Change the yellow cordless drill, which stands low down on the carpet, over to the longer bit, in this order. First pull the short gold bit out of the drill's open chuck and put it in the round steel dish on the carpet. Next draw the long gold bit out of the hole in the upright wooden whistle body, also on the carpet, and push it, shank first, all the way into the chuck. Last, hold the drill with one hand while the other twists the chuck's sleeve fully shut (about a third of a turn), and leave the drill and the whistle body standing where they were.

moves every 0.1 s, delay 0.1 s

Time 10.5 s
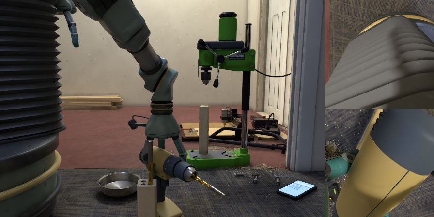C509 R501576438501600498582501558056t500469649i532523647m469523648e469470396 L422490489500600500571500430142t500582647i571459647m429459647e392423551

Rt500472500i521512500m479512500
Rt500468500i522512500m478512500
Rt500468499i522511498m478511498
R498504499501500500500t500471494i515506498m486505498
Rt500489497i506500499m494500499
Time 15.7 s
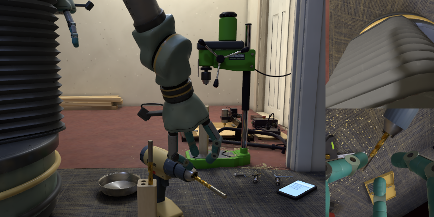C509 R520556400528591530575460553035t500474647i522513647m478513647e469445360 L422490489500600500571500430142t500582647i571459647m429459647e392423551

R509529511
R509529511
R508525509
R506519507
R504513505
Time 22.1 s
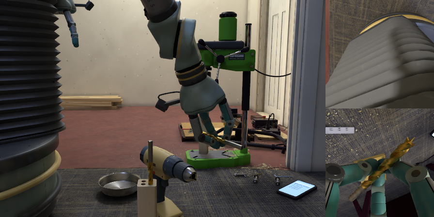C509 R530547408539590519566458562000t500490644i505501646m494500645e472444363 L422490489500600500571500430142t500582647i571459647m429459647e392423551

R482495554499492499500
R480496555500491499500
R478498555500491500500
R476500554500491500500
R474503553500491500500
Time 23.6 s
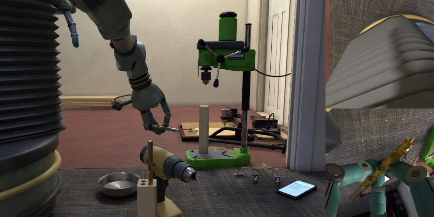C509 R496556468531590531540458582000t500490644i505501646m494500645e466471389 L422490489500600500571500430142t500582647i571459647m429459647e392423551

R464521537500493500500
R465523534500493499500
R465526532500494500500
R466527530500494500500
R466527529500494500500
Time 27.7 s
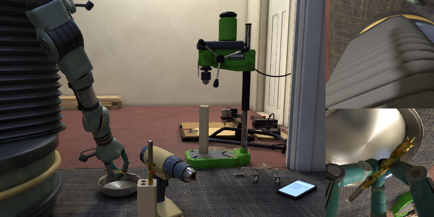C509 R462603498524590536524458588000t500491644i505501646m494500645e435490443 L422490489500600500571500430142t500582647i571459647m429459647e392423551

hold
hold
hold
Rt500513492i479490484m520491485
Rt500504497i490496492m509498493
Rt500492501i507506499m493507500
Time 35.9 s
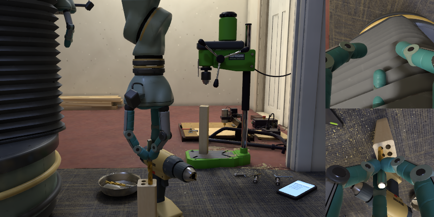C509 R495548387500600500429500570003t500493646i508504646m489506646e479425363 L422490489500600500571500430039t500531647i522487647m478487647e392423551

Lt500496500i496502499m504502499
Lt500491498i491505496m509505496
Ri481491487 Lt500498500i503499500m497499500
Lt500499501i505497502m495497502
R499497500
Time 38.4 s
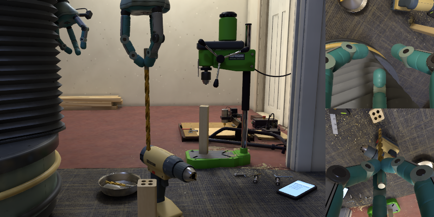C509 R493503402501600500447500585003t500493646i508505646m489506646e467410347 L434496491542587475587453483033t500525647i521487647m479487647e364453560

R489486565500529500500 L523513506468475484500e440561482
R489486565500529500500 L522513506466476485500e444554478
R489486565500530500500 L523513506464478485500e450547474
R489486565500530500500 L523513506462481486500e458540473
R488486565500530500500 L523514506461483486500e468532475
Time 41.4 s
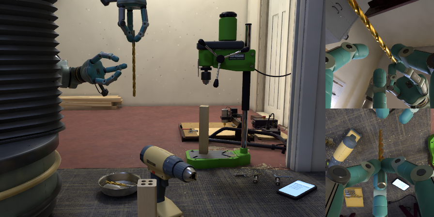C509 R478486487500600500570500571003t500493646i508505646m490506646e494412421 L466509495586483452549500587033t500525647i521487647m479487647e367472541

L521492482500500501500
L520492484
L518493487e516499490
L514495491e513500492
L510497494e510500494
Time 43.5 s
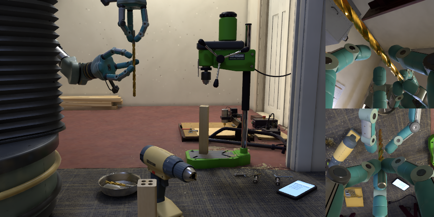C509 R478486487500600500570500571003t500494646i508506646m489507646e494412421 L476506487586484452549501587023t500520647i517490647m483490647e374472536

Lt500495500i495503500m505503500
Lt500494500i495503500m505503500
Lt500494500i495503500m505503500
Lt500500499i494504499m505503499
Li494505499m501501499
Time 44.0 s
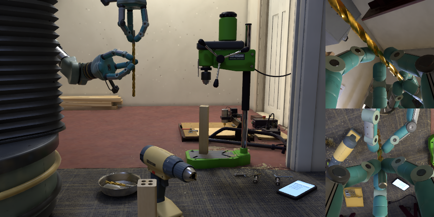C509 R478486487500600500570500571003t500494646i508506646m490507646e494412421 L476506487586484452549501587012t500515648i511492648m489493647e374472536

Li493505499
Li494504499
Lt500493497i493505495m507505496
Lt500483492i482512485m519511488
Lt500475485i473517474m528516477
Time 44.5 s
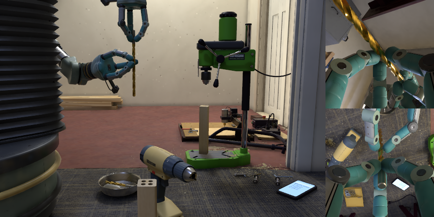C509 R478486487500600500570500571003t500494646i508506646m490507646e494412421 L476506487586484452549501587004t500515646i505495646m493496645e374472536

Lt500474484i472518474m528516476
Rt499511494 Li473518474
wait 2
Rt500505497i489496494m511495494
Rt500500499i499500500m501500500
Rt500499500i501501500m499501500
Rt500498500i502501500m498501500
Rt500497500i503502499m497502499
Rt500490500i507504500m493504500
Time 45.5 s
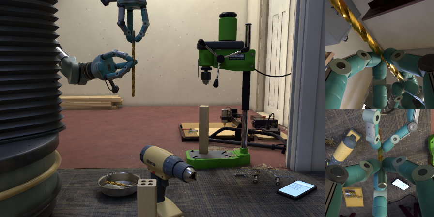C509 R478486487500600500570500571008t500491646i510507647m487508646e494412421 L476506487586484452549501587002t500514646i504495645m494496644e374472536

Rt500482500i514507500m486508500
Rt500476500i519510500m481511500
R499499500t500474500i523512500m477513500
Rt500473500i524514500m476513500
Rt500473500i525514500m475514500
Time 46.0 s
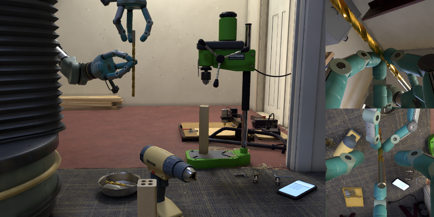C509 R478486487500600500570500571062t500461646i532519647m465521647e494412421 L476506487586484452549501587002t500514646i504495645m494496644e374472536

Rt500474500i524514500m477513500
Rm486508500
Rm494503499
hold
hold
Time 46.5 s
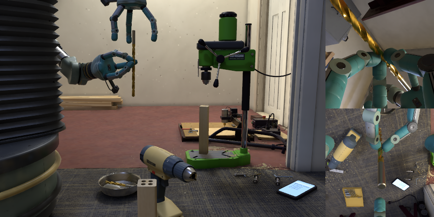C509 R478487487500600500570500571121t500432646i559534647m440535647e494412421 L476506487586484452549501587002t500514646i504495645m494496644e374472536

hold
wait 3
R499496500
R499492500
R499484499
R500474498
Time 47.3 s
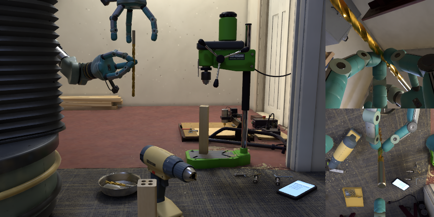C509 R478486487500600500570500571122t500431646i560534647m440534646e494412421 L476506487586484452549501587002t500514646i504495645m494496644e374472536

R503468493
R507466485
R513469473 L498498502500500501500
R519475459 L495497505502501504500
R523485451 L491495512504504509500
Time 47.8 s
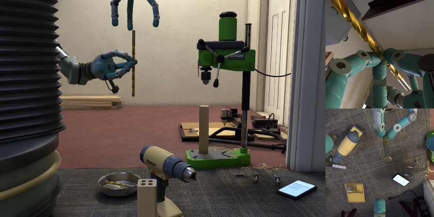C509 R481474482500600500570500571122t500431646i560534647m440534646e495404412 L476506488586484452549501587002t500514646i504495645m494496644e373471537

R524497449499501500500 L485493521508507515500
R522514454499502500500 L479491529510509520500
R518533461499503500500 L474490535513511525500e498433557
R515550468500503500500 L472490538514512528500e506418552
R512562473500504500500 L472489539515512529500e517404541
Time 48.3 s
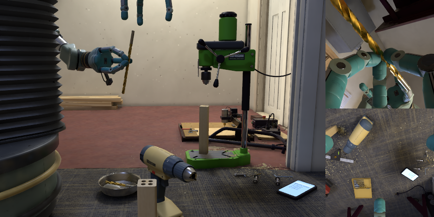C509 R489476465500600499572500570122t500431646i560534647m440534646e493406396 L470504495583507444556503583002t500514646i504495645m494496644e370459552

R511568476500504500500 L471490540515511530500e525400526
R510570477500504499500 L471490541515511530500e532399510
R509568478500504499500 L472490540515510529500e534405496
R509563480501504499500 L475491538515510527500e530421489
R508558481 L477491534514509525500e519440489
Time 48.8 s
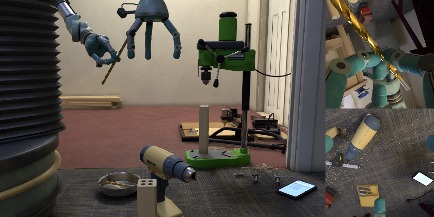C509 R495506454500600499576501565122t500431646i560534647m440534646e491421389 L457502512559552438565514574002t500514646i504495645m494496644e380414563

R508556482501503499500 L478492532513508524500e512458491
R507555483500503500500 L479492531513508524500e507469493
R508556482500504500500 L478492532514508525500e508475492
R508561481500504500500 L477493535516509526500e510480490
R509565479500504499500 L474493537518509528500e513482487
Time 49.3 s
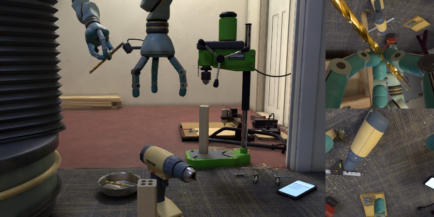C509 R498527448499600499578501562122t500431646i560534647m440534646e489430390 L448500524534575443567523570002t500514646i504495645m494496644e382402561

R509564479500504499500 L473493539519509530500e515488485
R508557482 L474493539519508530500e518493482
R506543486501502499500 L475493538518508528500e519501483
R504529490501502499500 L478494533516507524500e518505484
L483494525513506519500e514508488
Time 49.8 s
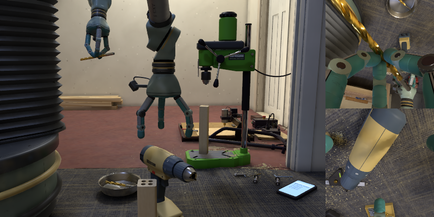C509 R502553440499600500581501558122t500431646i560534647m440534646e486444394 L436498540492592463564533569002t500514646i504495645m494496644e388396555

L488496516509504513500
R500500500 L493497508
hold
R499499500
L499499500501500501500
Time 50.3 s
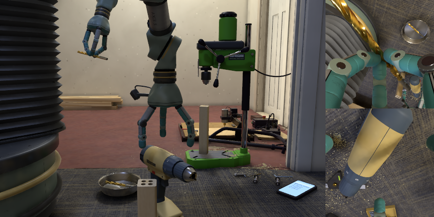C509 R502556439500600500582500557122t500431646i560534647m440534646e486445394 L432497546477593472562536570002t500514646i504495645m494496644e390397553

hold
hold
R499503500
R499509500
R499520500
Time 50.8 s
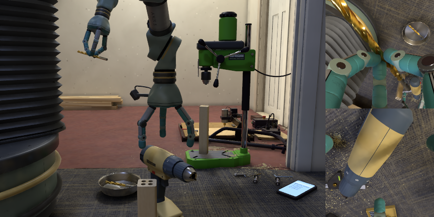C509 R502556439500600500582500557122t500431646i560534647m440534646e485446395 L432497546476593473562536570002t500514646i504495645m494496644e391398553

R499529500500501500500
R498534500
R498535500
R499531500
R499525500
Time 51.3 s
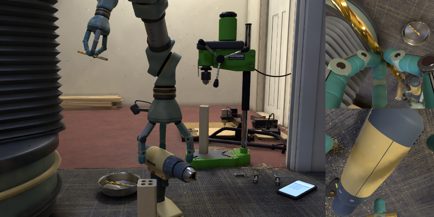C509 R502569439499600500583500557122t500431646i560534647m440534646e481455401 L432497546476593473562536570002t500514646i504495645m494496644e391398553

R500518500
R500511500
hold
R500501500
hold
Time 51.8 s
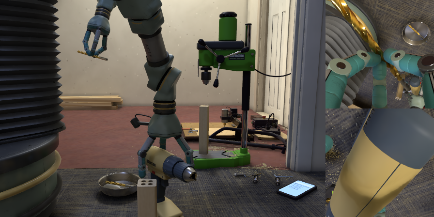C509 R502575439500600500583500556122t500431646i560534647m440534646e479460404 L432497546476593473562536570002t500514646i504495645m494496644e391398553

hold
hold
Rt500522501i485492501m518490501
Rt500532502i478488502m522488502
Rt500526503i478488501m522488501
Rt500527498i480488499m518489499
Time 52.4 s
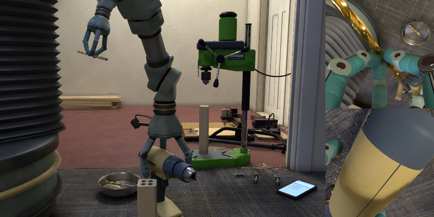C509 R502576439500600500583500556082t500455648i545526648m456525648e479460404 L432497546476593473562536570002t500514646i504495645m494496644e391398553

Rt500527495i486492498m513492499
Rt500531491
Rt500531488i490491497m508494499
Ri489487497m509491498
Rt500527489i490485497m509489498
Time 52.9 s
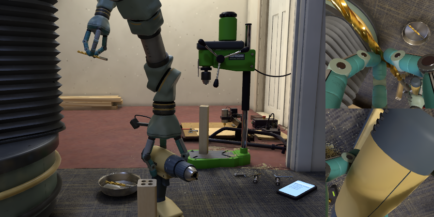C509 R502576439499600499583501556057t500469649i532524647m468522647e479460404 L432497546476593473562536570002t500514646i504495645m494496644e391398553

Ri492485498m508488498
Ri492486498
Ri493486498m507488498
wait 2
R500492501
R500487501
R500476501
R501464501
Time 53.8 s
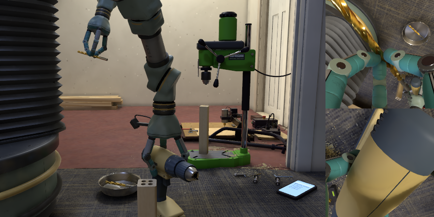C509 R502575439499600500582501557056t500470648i531524647m469523647e479460404 L432497546476593473562536570002t500514646i504495645m494496644e391398553

R501456501500499499500
R499449502500496500500
R497453506500489500500
R496459511500482501500e511477494
R495468516500474501500e508486502
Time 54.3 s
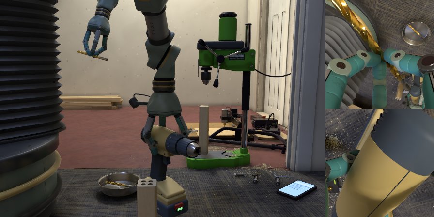C509 R502560440500600501579500562056t500470648i531524647m469523647e484449396 L432497546476593473562536570002t500514646i504495645m494496644e391397553

R494474519501468501500e508490509
R493477521501465500500e506492509
R493478522502464500500e506493511
R492478522502463500500e505496511
R493478522502463500500e505494511
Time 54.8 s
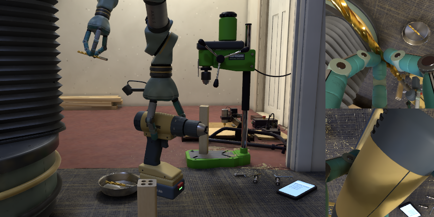C509 R499551449498600502539499592056t500470648i531524647m469523647e487443398 L432497546476593473562536570002t500514646i504495645m494496644e391397553

R492478522502463500500e504496510
R492478522502463500500e504496511
R493479522502463499500e504495512
R493479522503463499500e504496512
R493478522503464499500e504495512
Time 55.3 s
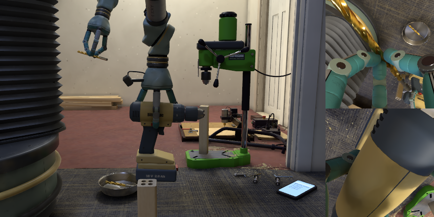C509 R496545458496600503488496599056t500470648i531524647m469523647e488441402 L432497546476593473562536570002t500514646i504495645m494496644e391397553

R493478522503464499500e504495513
R492478522503463499500e504494514
R493478522504463499500e504494514
R492479521504463499500e504494513
R493479521504463498500e503496513
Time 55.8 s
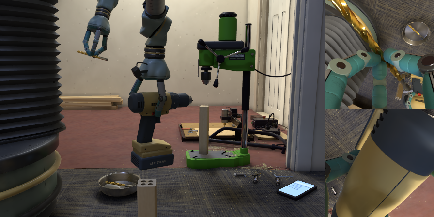C509 R493539467494600505441492580056t500470648i531524647m469523647e489439406 L432497546476593473562536570002t500514646i504495645m494496644e391397553

R493478522504463498500e503496514
R492478522504463498500e503495514
R493478522504464498500e502497513
R493478522504464498500e502496514
R492479522505464498500e502496514
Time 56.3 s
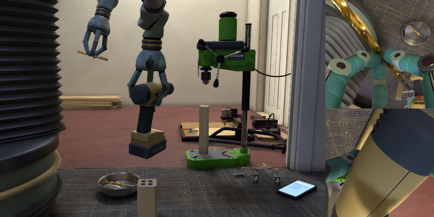C509 R490533474493600507411491545056t500470648i531524647m469522647e490438410 L432497546476593473562536570002t500514646i504495645m494496644e391397553

R492478522505463498500e502496515
R493479521505463498500e502496514
R493479521505463497500e502495515
R493478522505464497500e501496515
R493478522506464497500e501496515
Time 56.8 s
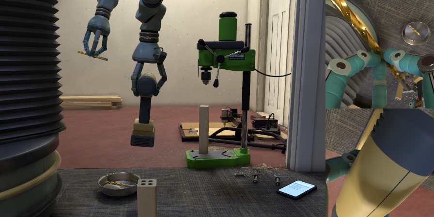C509 R487526484492599509401492489056t500470648i532524647m469522647e491436416 L432497546476593473562536570002t500514646i504495645m494496644e391397553

R492478522506464498500e500498514
R492479522506463498500e500498514
R492478521505465497500e500497516
R491478522505467497500e500496517
R488478522505473498500e500496518
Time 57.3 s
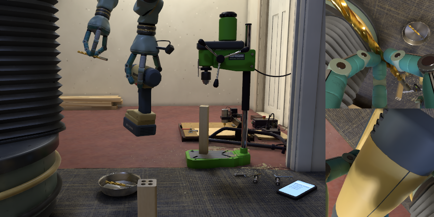C509 R484521492490599510416497446056t500470648i532524647m469523647e491435420 L432497546476593473562536570002t500514646i504495645m494496644e391397553

R485480522504480498500e499497518
R483481521503488499500e499496519
R482482519e499495519
R485484516e499495516
R488487511e499497512
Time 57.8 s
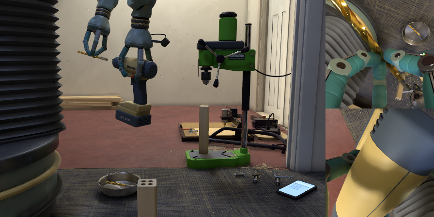C509 R478515501490599511430501428056t500470648i532524647m469523647e490433428 L432497546476593473562536570002t500514646i504495645m494496644e391397553

Re499499508
hold
hold
R499494500
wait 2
L499498499
L500499498499500499500
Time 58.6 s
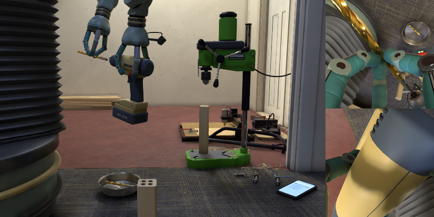C509 R476514503490599511430501428056t500470648i532524647m470523647e490433430 L432497546476593473562536570002t500514646i504495645m494496644e391397553

L502500496e499511503
L503501495498500498500
L504501495499499498500
L504500496499499498500
L504500495499499498500e501510501
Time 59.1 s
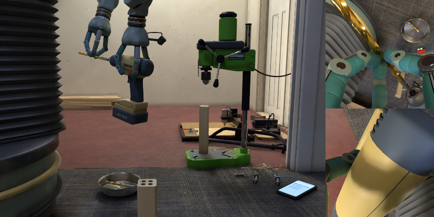C509 R476514503490599511430501428056t500470648i532524647m470523647e490433430 L434498544478593471562536570002t500514646i504495645m494496644e390400554

L504500495e501511501
L503500494e500512502
L504499494e501511500
L504499494e502511499
L504499494e504511498
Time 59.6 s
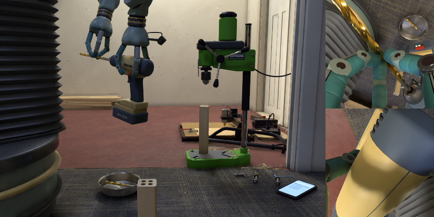C509 R476514503490599511430501428056t500470648i532524647m470523647e490433430 L436499542479593470562536570002t500514646i504495645m494496644e390402555

L504499494e503510498
R499493500 L504499495e503510498
L503500494e502511499
L504499495e503511498
L504499494e502510498
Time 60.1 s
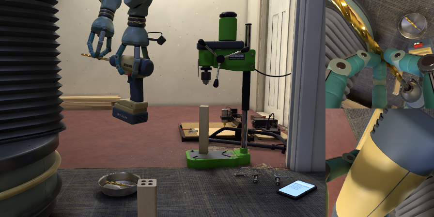C509 R476514503490599511430501428056t500470648i532524647m470523647e490433430 L438499540479593470562536570002t500514646i504495645m494496644e390405554

L504499494e504511497
Re500500501 L504499494e503510497
L504499494e503511498
L504499494
L503499494
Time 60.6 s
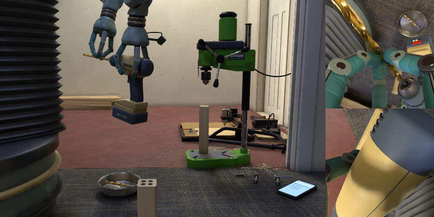C509 R476514503490599511430501428056t500470648i532524647m470523647e490433430 L440499538479593470562536570002t500514646i504495645m494496644e391407554

L504499494
L504499495
L504499495
L504499495
L504499494
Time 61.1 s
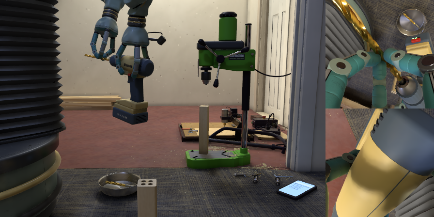C509 R476514503490599511430501428056t500470648i532523647m470523647e490433430 L442500536479593470562536570002t500514646i504495645m495496644e392409552

L504499493
R499493500500500500500 L498498500
hold
R498493501
hold
